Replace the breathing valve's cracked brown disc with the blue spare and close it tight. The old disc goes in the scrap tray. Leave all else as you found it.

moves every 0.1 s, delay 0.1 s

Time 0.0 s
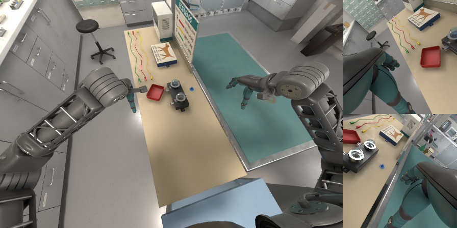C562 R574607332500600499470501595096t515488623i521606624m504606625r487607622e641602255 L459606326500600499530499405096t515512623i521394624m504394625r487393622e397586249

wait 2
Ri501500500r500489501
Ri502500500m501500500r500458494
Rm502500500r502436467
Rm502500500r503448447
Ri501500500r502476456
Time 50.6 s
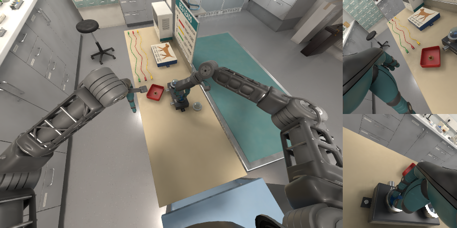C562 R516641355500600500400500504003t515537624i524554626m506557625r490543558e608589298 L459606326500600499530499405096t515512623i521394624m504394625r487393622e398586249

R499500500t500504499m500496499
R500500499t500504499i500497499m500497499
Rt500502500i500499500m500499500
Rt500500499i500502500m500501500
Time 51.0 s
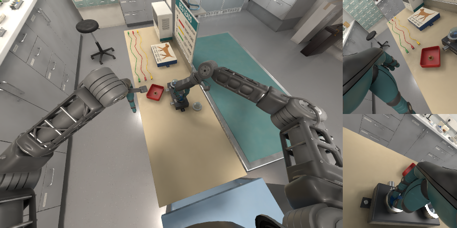C562 R516641355500600500400500504004t515536624i524553626m506557625r490543557e607589298 L459606326500600499530499405096t515512623i521394624m504394625r487393622e398586249

R500500499t500497500i500504500m500504500
Rt500495500i500506500m500505500
Rt501495500i500510500m500506500r500499504
Rt501498500i500507500m500503500r500498506
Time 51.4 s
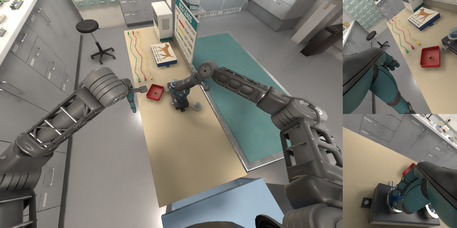C562 R516641355500600500400500504008t514535624i524556626m506559625r490543557e608589298 L460606326500600499530499405096t515512623i521394624m504394625r487393622e398586249

Ri500503500m500501500r500498507
Rm500499500
R500499500r500500503
R500493501
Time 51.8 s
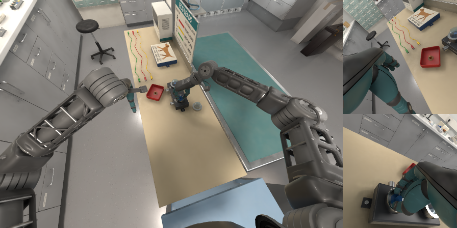C562 R516641355500600500400500504016t515532624i524563626m506563625r490541563e608589298 L460606326500600499530499405096t515512623i521394624m504394625r487393622e398586249

R500486501t500494500i500505500m500505500
R503482500t500482500i500517500m500517500
R507481498t500481500i500519500m500519500
R509483498
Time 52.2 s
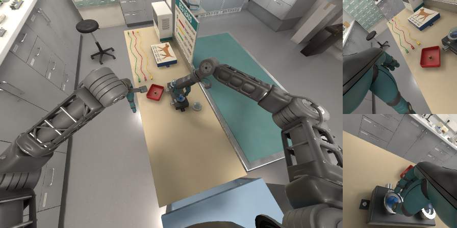C562 R516637355500600500400500504021t515529624i524565626m506565625r490541565e608587298 L459606326500600499530499405096t515512623i521394624m504394625r487393622e398586249

R508486498
R505492499r500499501
Rt500499500
hold
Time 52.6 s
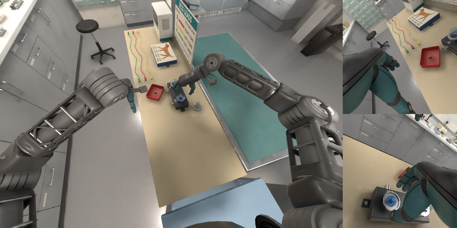C562 R520630354500600500400500504055t515512624i524582626m506582625r490541566e611585297 L460606326500600499530499405096t515512623i521394624m504394625r487393622e397586249

hold
R506503498500506500500
R513505496500513500500
R517507494500517500500
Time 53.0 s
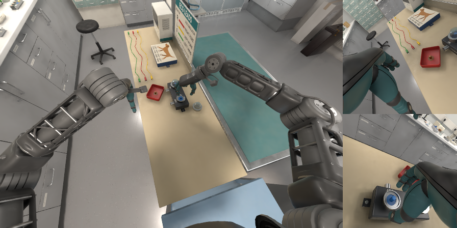C562 R521630354500600500400500510056t515511624i524582626m506582625r490540566e612585296 L459606326500600500530499405096t515512623i521394624m504394625r487393622e398586249

R518507494500518500500
R518507495500519500500
R518507495500519500500e520492485
R518507494500519500500
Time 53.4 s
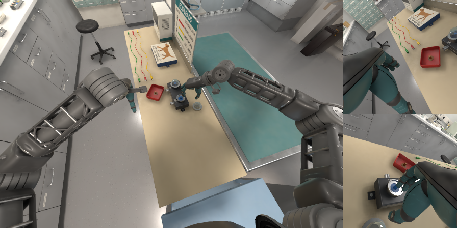C562 R529634352500600500407500537056t515511624i524582626m506582625r490540566e622584290 L459606326500600499530499405096t515512623i521394624m504394625r487393622e397586249

R518506495500519500500
R518507495500519500500
R517507495500518500500
R516506495500517500500
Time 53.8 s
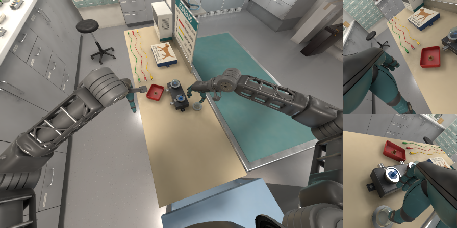C562 R536636350500600500419500559056t515511624i524582626m506582625r490540566e629581284 L460606326501600499530499405096t515512623i521394624m504394625r487393622e397586249

R514505496500514500500
R508503497500508500500
R503501499500503500500
hold
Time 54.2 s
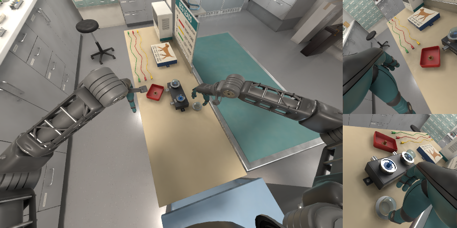C562 R542638348500600500433500574056t515511624i524582626m506582625r490540566e633581279 L460606326500600499530499405096t515512623i521394624m504394625r487393622e397586249

hold
R500507499
R501515499
R501519498
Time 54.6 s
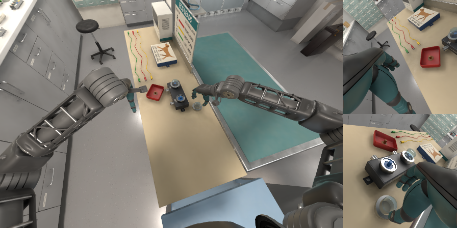C562 R542639348500600500433500574056t515511624i524582626m506582625r490540566e633581279 L459606326500600499530499405096t515512623i521394624m504394625r487393622e397586249

R500520499t500506500i500494500m500494500
R500518500t500512500i500488500m500488500
R500514500t500512500i500488500m500488500
R501508500t500503499i499497499m500498499
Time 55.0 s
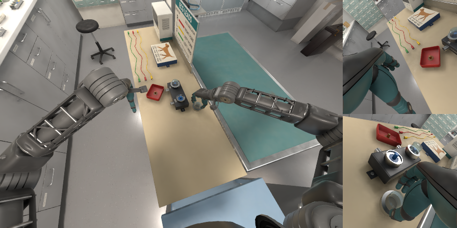C562 R542648348500600500433500574040t515519625i524574626m506574626r490540566e633583279 L459606326500600499530499405096t515512623i521394624m504394625r487393622e398586249

Rt501517496i499492498m500493497r500501498
Rt503533489i498484495m500485494r501500497
Rt505542483i498478493m499480492
Rr500500497
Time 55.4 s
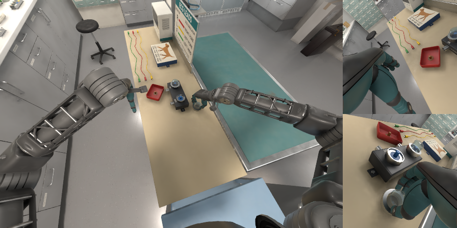C562 R542650348500600500433500574033t515523624i524571625m506571624r490540564e633584279 L460606326500600499530499405096t515512623i521394624m504394625r487393622e398586249

Rt505540483i497477493m499479492r500500497
Rr500500497
Rt504539483r500500497
R500499500t503536486i497480495m501482494r500501497
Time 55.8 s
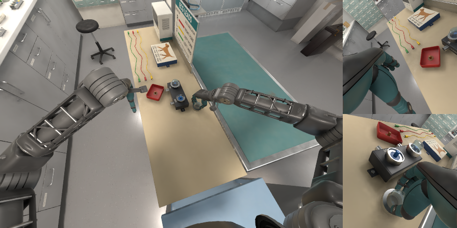C562 R542650348500600500433500574032t516524624i524571625m505570624r490540561e633584279 L460606326500600499530499405096t515512623i521394624m504394625r487393622e398586249

R500492500500496500500t503533488i497482495m501484495
R499483500500492500500t502530490i497483496m500485495r500501498
R499474501500489500500t502527491i498485496m500487495r500501498
R498469501500486500500t501523493i498487497m500488496
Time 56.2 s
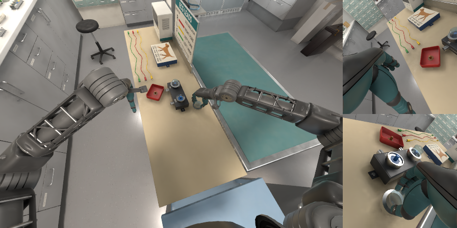C562 R542645347500600500427500569033t516523624i524571625m506571625r490541558e633583279 L460606326500600499530499405096t515512623i521394624m504394625r487393622e398586249

R495469502500484500500t501521494m500489496r500501499
R490472503500483500500i498488497r500501499
R483477505500483500500t501522494i498487497
R477483508500483500500t501526492i498485496m500487496e482498520
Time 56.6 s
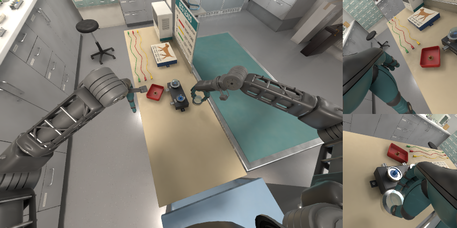C562 R539632348500600500413500549033t515523624i524571625m506571625r490543556e632580281 L460606326500600499530499405096t515512623i521394624m504394625r487393622e397586249

R472488509500483500500t502531489i498483495m500485494e476500524
R468492510500484500500t503534488i498482495m500484494
R466495510500484500500m500483494
R467496510500484500500i497482495
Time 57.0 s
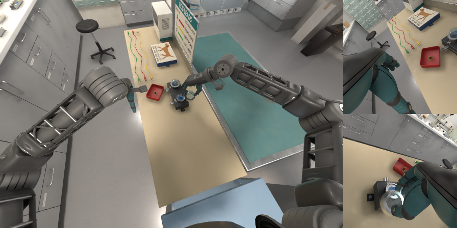C562 R528627352500600500404500529033t515523624i524570625m506571625r490543556e622581291 L460606326500600499530499405096t515512623i521394624m504394625r487393622e398586250

R473499509500486500500
R481503507500489500500t503532489i497484496m499485495
R491509503500493500500t503530490i498485496m499486495
R497513500500496500500t502529491m500487495
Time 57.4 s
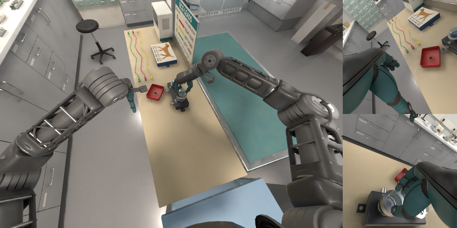C562 R516627355500600500400500506033t515523624i524571625m506570625r490543556e609583299 L459606326500600500530499405096t515512623i521394624m504394625r487393622e398586250

R500510500t502527491i498486496
R500504500500499500500t502526492m500487496
Rm500488496
hold
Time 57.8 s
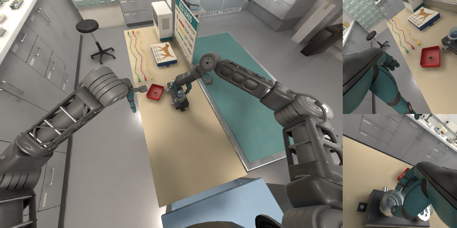C562 R516631355500600500400500504033t515523624i524571625m506571625r490543556e608585299 L460606326500600499530499405096t515512623i521394624m504394625r487393622e398586250

hold
R500503500
R500507500
R500509500
R500507501
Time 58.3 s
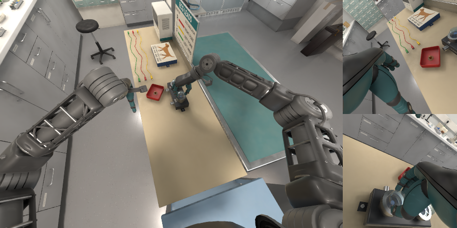C562 R516633355500600500400500504033t515523624i524571625m506571625r490543556e608586299 L460606326500600499530499405096t515512623i521394624m504394625r487393622e398586250

R499504501
R498503500
R499503498
R500502497t502527491m500487495
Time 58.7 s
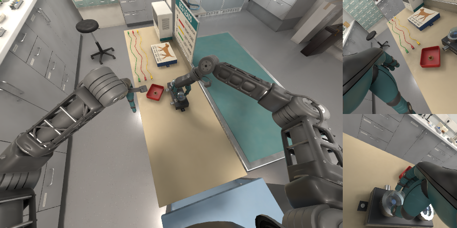C562 R515635356500600500400500504033t515523624i524571625m506571625r490543556e607587299 L459606326500600499530499405096t515512623i521394624m504394625r487393622e398586250

R501502498
R502503499
Rt503530491i499485496m500486495
R502502500t504531490i498484496m500485495
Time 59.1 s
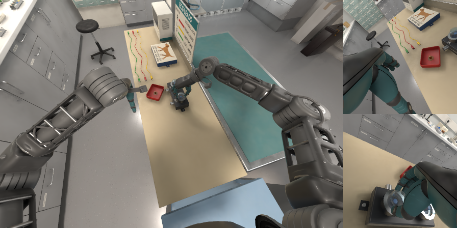C562 R516636355500600500400500504033t514523624i523570625m506571625r490543556e608587299 L459606326500600500530499405096t515512623i521394624m504394625r487393622e398586249

R502502501t504532489
R501502502t504530490
R500502501t503529491i498484496
R499501500
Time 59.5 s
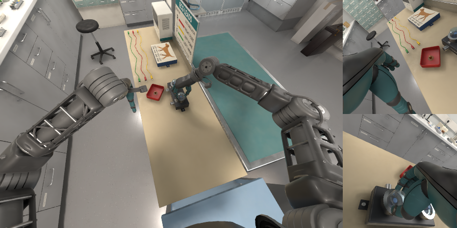C562 R516636356499600500400499504033t515523624i524571625m506571625r490543556e608587299 L459606326500600499530499405096t515512623i521394624m504394625r487393622e398586250

R499502499t503528491i498485496m500486495
R500502499t503527492i498486496
Rt503526492m500487495
Ri498487497
hold
Rt503528491i498486496
R500500500500500500500
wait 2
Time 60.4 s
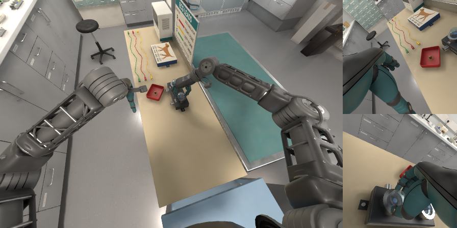C562 R516636356499600500400499504033t515523624i524570625m506570625r490543556e607587299 L459606326500600499530499405096t515512623i521394624m504394625r487393622e398586249

hold
R500501499t502524493i498488497m499488496
R500502499t501510498i499495499m500495499
R500502499500500499500t500499500i500501500m500501500
R500502499500498499500t500497500i500503500m501503500
R500502499500490500500t500496500i500505500m500505500
R500502499500481500500t500486500i500514500m500515500r500499504
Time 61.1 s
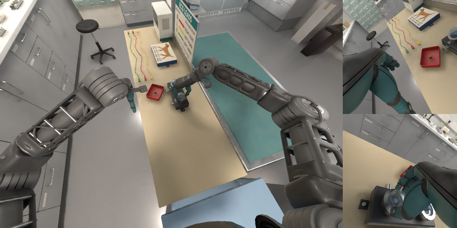C562 R516636355500600500400500501038t515520624i524573625m506573625r490543556e607587299 L460606326500600500530499405096t515512623i521394624m504394625r487393622e398586249

R500500500500475500500t500485500i500515500m500517500r500498506
R500501501500472500500t500489500i500510500m500511500r500498508
R500505501500469500500t500496500m500503500
R499510501500467499500t500509500i500495500m500493500r500499505
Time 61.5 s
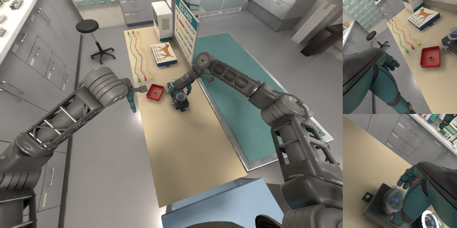C562 R516637355500600500407500463067t515506624i524587625m506589625r490541563e599589302 L460606326500600500530499405096t515512623i521394624m504394625r487393622e398586250

R498512501500468499500t500507500m500489500
R498510501500472500500t500506500i500495500m500495500e466497508
R500506500500482500500t500499500i500495500m500495500e479495505
Rt500507500r500500499
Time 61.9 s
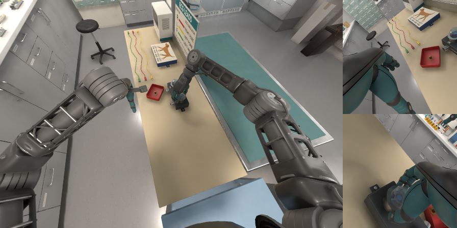C562 R515641356499600500432499427055t515511624i524582625m506581625r490540566e584589306 L459606326500600500530499405096t515512623i521394624m504394625r487393622e398586249

Rt501525497i499489499m500488498r500500498
Rt503542489i498482497m500482495r500500497
Rt504546486i498479496m499479494r500500497
Rt504546484i498476495m499476492r500500497
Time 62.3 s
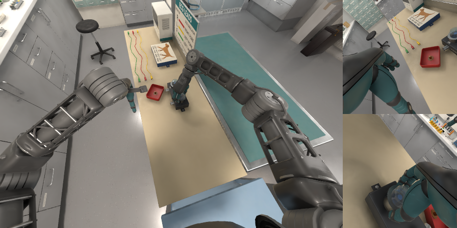C562 R516641356500600500433500425051t515514625i524580625m506580625r490540564e582589306 L460606326500600500530499405096t515512623i521394624m504394625r487393622e398586249

Rt504543486i498477495m500477493r500500497
Rt503536490i498481497m501481495r500500497
R499501499500504500500t502528494i498485498m501485497r500500497
R500502500500523500500t501520497i498490499m500489498r500501497
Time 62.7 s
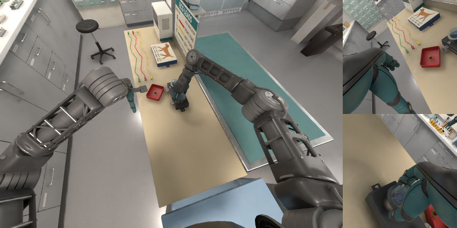C562 R515641356500600500433500426051t515514625i525579625m506580625r490540560e582589306 L459606326500600500530499405096t515512623i521394624m504394625r487393622e398586249

R501502500500544500500t501513498i498494499m500493499r500501497
R502501500500553500500t500510499i498495500m500494499e555503482
R501501500500554500500t500508499i499496499m500495499r500501498
R501501500500549501500t501512499i499493500m500492499r500502500
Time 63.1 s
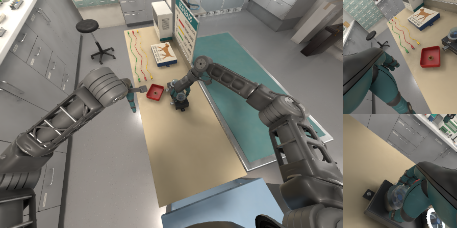C562 R516642356501600500405501469052t515513624i524580625m506580625r490541557e598590302 L459606326501600499530499405096t515512623i521394624m504394625r487393622e397586249

R501500500501544501500t502523496i499488498m500487497
R501500500501541501500t503537491i498481497m500481495e521490491
R500500500500540501500t504542488i498478496m499478494
R500500500500539501500t504541488i497479496r500500499
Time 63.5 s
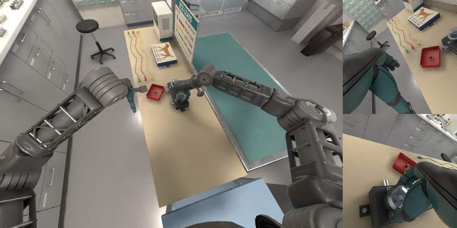C562 R516642356501600500410500543051t515514624i525580625m506580625r490543557e611587296 L459606326500600499530499405096t515512623i521394624m504394625r487393622e398586249

R500500500500539500500t504537490i497481497m500480495
R500500500500541500500t503533492i498484498m500483496
R500500500500544501500t502527495i498486498m501486497
R500500500500548501500t502520497i499490499m500489498
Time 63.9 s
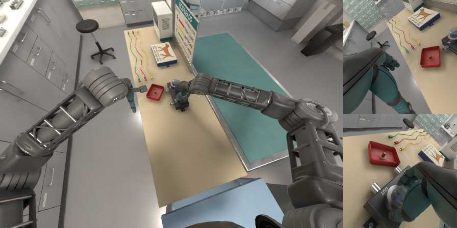C562 R516642356500600500450501586051t515514625i524580626m506580625r490543556e612587296 L459606326500600499530499405096t515512623i521394624m504394625r487393622e398586249

R500500500500553500500t501515498i498492499m500492498
R500501500500556500500t501511499i499494500m500493499
R500501500500556500500t500511499
R500501500499556500500t501517498i499492499m500491498e449511512
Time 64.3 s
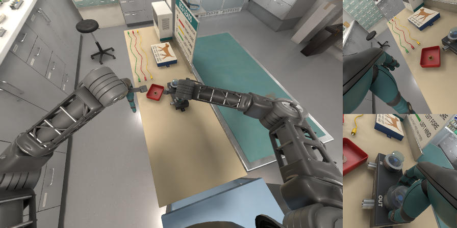C562 R516642356499600500516500599052t515512625i524580626m506580625r490543556e599593301 L459606326500600499530499405096t515512623i521394624m504394625r487393622e398586250

R500501500499556500500t501523496i499490498m500489497e449505510
R500501499499539499500t501510499i499496499m500495499
R500501499499516499500t500499500i500501500m500501500
R500501500t501497500i500503500m500503500
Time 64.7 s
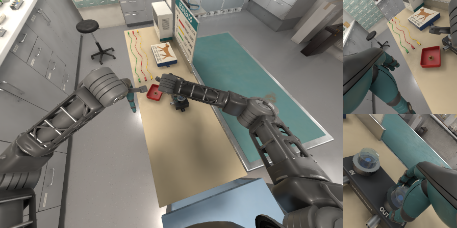C562 R516642356500600500580500561053t515512624i524580625m506580625r490543556e581596304 L459606326500600500530499405096t515512623i521394624m504394625r487393622e398586249

R500501500500499500500t500495500i500505500m500505500
R499500500500483500500e515494500
R500500500500461500500t500498500r500499501
R501499500500448500500r500498505
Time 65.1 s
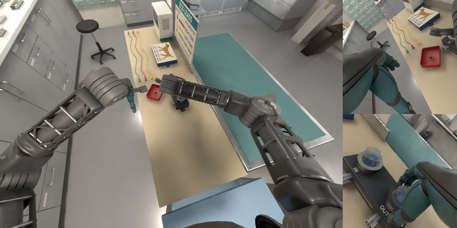C562 R515642356500600500568500573062t515507624i524584625m506584625r490543556e582595305 L459606326500600499530499405096t515512623i521394624m504394625r487393622e398586249

R501499499500444500500t500501500r500498506e550487489
R499499500501444500500r500498506
R500499500500444500500r500500505
R500500500500448501500t500501500e534488486
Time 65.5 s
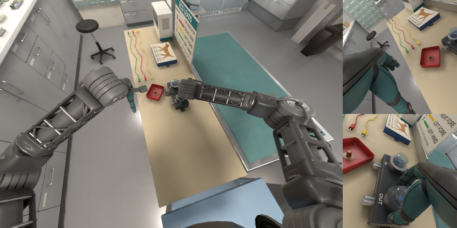C562 R516642356501600500493500600062t515508624i524585625m506585625r490540563e602590301 L460606326501600500530499405096t515512623i521394624m504394625r487393622e398586249

R500499500500453501500r500500502
R500499500500456501500r500500501e515488494
R500500501500459501500
R500499502500462501500
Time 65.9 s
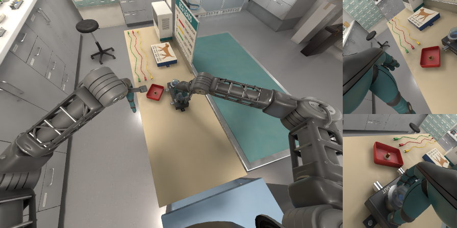C562 R516642355501600500430501572062t515508624i524585625m506585625r490540565e612586296 L459606326500600500530499405096t515512623i521394624m504394625r487393622e398586249

R500499501500463501500
R499499501500463501500
R500500501500462500500
R500501501500459500500
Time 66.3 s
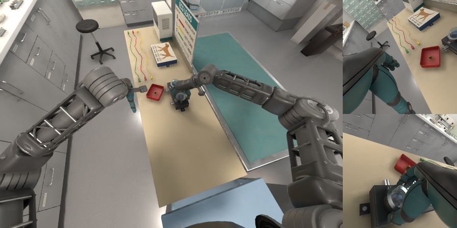C562 R516642356500600500403500524061t515508624i524585625m506585625r490540566e611586297 L460606326500600499530499405096t515512623i521394624m504394625r487393622e398586250

R500501500500453500500
R499501500500447499500
R499500500500445499500
R499499499500451500500t500505500i499495500m500495500
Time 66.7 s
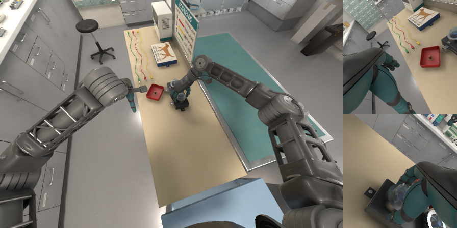C562 R516642356500600500411500453061t515508624i524585625m506585625r490540566e597589303 L460606326500600499530499405096t515512623i521394624m504394625r487393622e398586250

R500500499500472500500
R501501500500491499500i500495500m500495500
R501501500i500499500m500499500
R500500500500507499500t501520497i499490499m500491498r500500498
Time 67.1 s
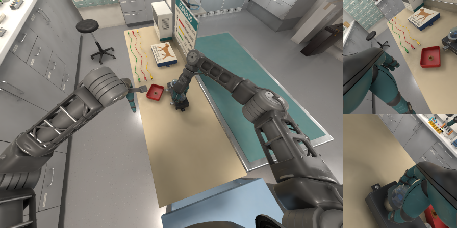C562 R515642356499600500433499426055t515511625i523581625m506581625r490540566e583589306 L459606326500600499530499405096t515512623i521394624m504394625r487393622e398586250

R501500501500528499500t503537491i498482497m500483495r500500497e531503493
R501500500501546499500t504545486i498477495m500479493
R501500500501552500500r500500497e554500482
R501499500500551501500i498476495m500478493r500500497
